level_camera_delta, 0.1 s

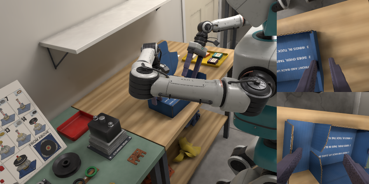R 168 675 1097, -41 80 -43, -54 -60 -59, 95. L -13 674 913, 1 100 1, -68 1 -73, 28. Base. Camera 761, -8 56 83, 99 15 0

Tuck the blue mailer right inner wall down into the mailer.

R486503487497500501494 L499517499498500501501 B500500500
